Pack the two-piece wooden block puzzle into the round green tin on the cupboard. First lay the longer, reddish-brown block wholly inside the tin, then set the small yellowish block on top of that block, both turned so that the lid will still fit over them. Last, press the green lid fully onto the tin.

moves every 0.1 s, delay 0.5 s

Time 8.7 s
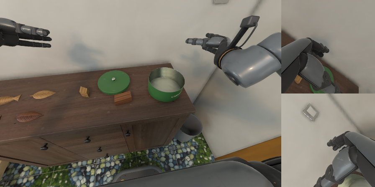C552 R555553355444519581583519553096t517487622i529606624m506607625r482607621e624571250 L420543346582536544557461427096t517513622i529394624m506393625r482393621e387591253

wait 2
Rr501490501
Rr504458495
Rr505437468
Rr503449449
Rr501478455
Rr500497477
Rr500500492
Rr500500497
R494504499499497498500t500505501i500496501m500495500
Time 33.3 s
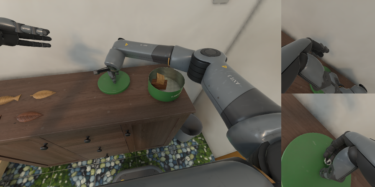C551 R458623375499600500464500593025t516523624i525564625m506563625r487540567e550557322 L420543346582536544557461427096t517513622i529394624m506393625r482393621e387591254

R501505501t500506500i500499500
Rt500508499i500499500
hold
Rt500509499
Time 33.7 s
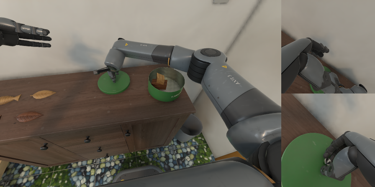C551 R458623375499600500464500593019t516529624i525565625m506565624r487540567e550557322 L420543346582536544557461427096t517513622i529394624m506393625r482393621e387591254

Rm500499500
Rt501510499
Rt501511499
R501503502
R501493502t502517494i499493498m500494498r500500498
R502479501501502500500t503525490i499488497m500489496r500500497
R506460499501504500500t504529487i499484495m500486494r500500497
R515451497501507500500r500500497
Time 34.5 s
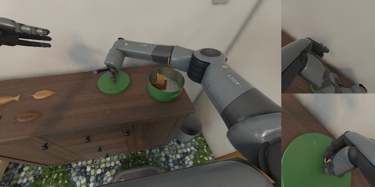C551 R458622375499600499464501593018t516531625i525565625m506566625r487540567e550557322 L420543346582536544557461427096t517513622i529394624m506393625r482393621e387591254

R529456494500508500500i499484494m500486494r500500497
R542467492500509500500r500500497
R551479492500509500500m500487495r500500497
R555486491499508499500
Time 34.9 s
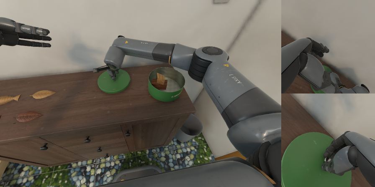C552 R459617374500600499466500594012t517537624i525565625m506565625r487540565e552552321 L420543346582536544557461427096t517513622i529394624m506393625r482393621e387591253

R555489490499508499500i499485495r500501497
R555488490500509500500
R556488490500509500500
R556490490499509499500r500501498
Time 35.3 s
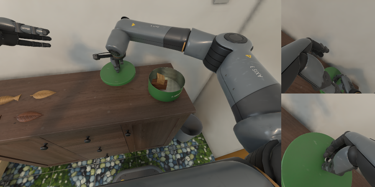C552 R473600372499600501477499597011t517537624i525564625m506564624r487540561e567544320 L420543346582536544557461427096t517513622i529394624m506393625r482393621e388591253

R556493490499509499500
R556496491499508500500
R556500491499508500500
R552504491499508499500
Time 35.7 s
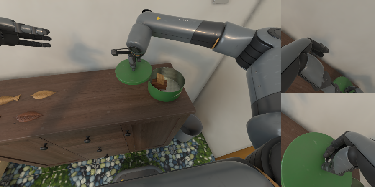C552 R496595368499600501490499599011t517537624i525564625m506564624r487541558e587539312 L420543346582536544557461427096t517513622i529394624m506393625r482393621e387591253

R540505492500506499500
R527504495500504500500
R513503498
R503501500499501499500
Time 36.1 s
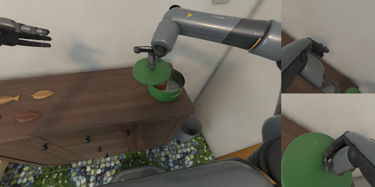C552 R520592364499600500502500600011t517537624i525564625m506564624r487542556e603536299 L420543346582536544557461427096t517513622i529394624m506393625r482393621e387591253

R500500500
hold
R500501499
R499506499499500502500
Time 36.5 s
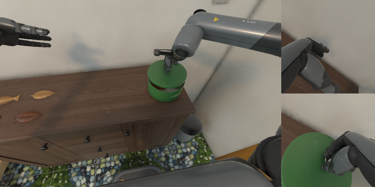C552 R536594362499600500510500599011t517537624i525564625m506564624r487542556e610534291 L420543346582536544557461427096t517513622i529394624m506393625r482393621e387591253

R498512499499500503500
R499513499499500502500
R499511499499500501500
R499509499
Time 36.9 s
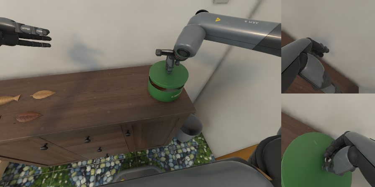C552 R536594362500600500511500599011t517537624i525564625m506564624r487542556e610534291 L420543346582536544557461427096t517513622i529394624m506393625r482393621e387591253

R500508499
R501508500
R500507500
hold
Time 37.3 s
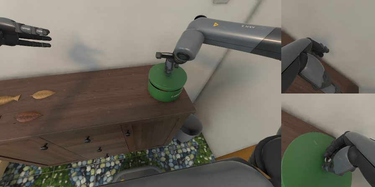C552 R535599361497600498511502599011t517537624i525564625m506564624r487542556e610536291 L420543346582536544557461427096t517513622i529394624m506393625r482393621e387591253

hold
R500500500
R500504500
R500509500
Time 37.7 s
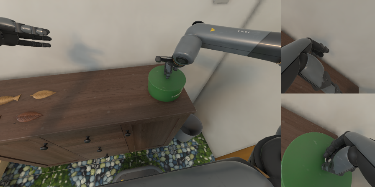C552 R535603361497600498511503599011t517537624i525564625m506564624r487542556e610537292 L420543346582536544557461427096t517513622i529394624m506393625r482393621e387591253

R500511500t503527488i499484495m500487494r500501500
R500513500
R501514501
Rt504529487i499485495m500488495
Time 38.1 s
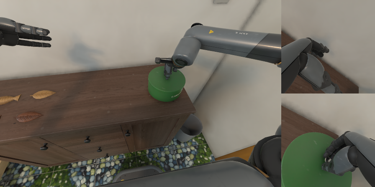C552 R535604361497600498511503599011t517537624i525564625m506564624r487542556e610538292 L420543346582536544557461427096t517513622i529394624m506393625r482393621e387591253

hold
hold
R501511500t502515495i499493498m500494498
R501508500t500499500i500499500m500499500
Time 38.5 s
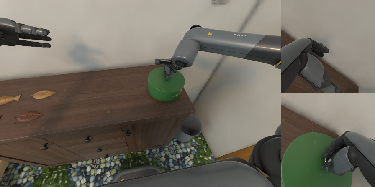C551 R535605362497600499511502599011t516537624i525564625m506564624r486543556e610538293 L420543346582536544557461427096t517513622i529394624m506393625r482393621e387591254

R500506500i500501500m500501500
R500504500t500498500i500502500m500502500
R500503500t500498500i500503500m500503500
R500502500t500497500i500504500m500503500
Rt500487499i501510500m500510500r500499504
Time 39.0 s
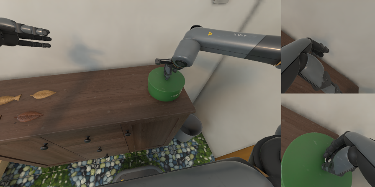C551 R535605362497600498511502599011t516536624i525564625m506564624r486543556e610538293 L420543346582536544557461427096t517513622i529394624m506393625r482393621e387591254

R500500500t501479499i502516500m500517500r500497506
R500490499t501473498i502521499m500520500r500497507 L500500500
R501479499t500484500i502520499m500523499r500499505
R504469498503500501500t500494500i501506500m500508500r500500504
R508466496507500501500t500501501i500496501m500498501
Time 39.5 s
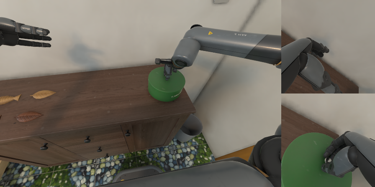C552 R535605361497600498511503599017t516534624i525567624m506567624r486543556e610538292 L420543346582536544557461427096t517513622i529394624m506393625r482393621e387591253

R510470494512500502500i499493501m500491501r500500502
R512478493516500503500
R513483493518500503500i500498500m500496500
R514485492518500503500
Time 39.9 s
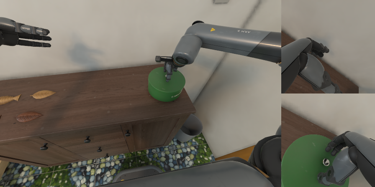C552 R535599361497600498511502599066t517508623i528590624m506592624r487540564e611535290 L420543346582536544557461427096t517513622i529394624m506393625r482393621e387591253

R514485492518500503500
R513486492517500502500
R510489494513500502500
R507492496509500502500
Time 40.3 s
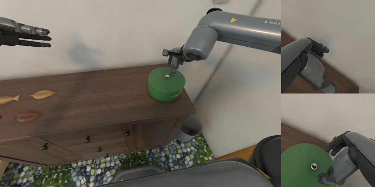C552 R540587359493598518511483598058t517510624i527584625m506584625r487540567e616530277 L420543346582536544557461427096t517513622i529394624m506393625r482393621e387591253

hold
R501500500501500500500
hold
hold
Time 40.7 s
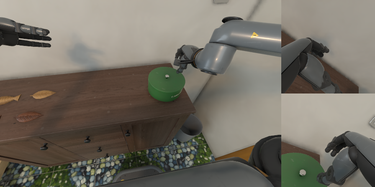C552 R545581357490590542512459590057t517510624i527583625m506583625r487540567e619525264 L420543346582536544557461427096t517513622i529394624m506393625r482393621e387591253

hold
hold
hold
hold
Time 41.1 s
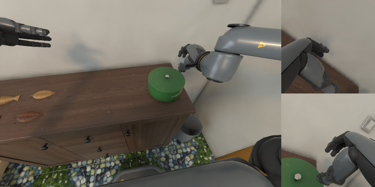C552 R547579356489587547513454588057t517510624i527583625m506583625r487540567e619525262 L420543346582536544557461427096t517513622i529394624m506393625r482393621e387591253

hold
hold
hold
hold
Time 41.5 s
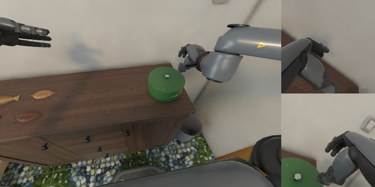C552 R547579356489587547513454588057t517510624i527583625m506583625r487540567e619525262 L420543346582536544557461427096t517513622i529394624m506393625r482393621e387591253

hold
hold
hold
hold
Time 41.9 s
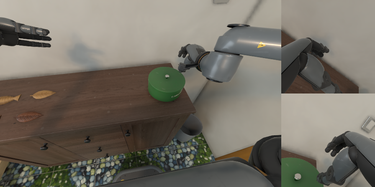C552 R547579356489587547513454588057t517510624i527583625m506583625r487540567e619525262 L420543346582536544557461427096t517513622i529394624m506393625r482393621e387591253

done
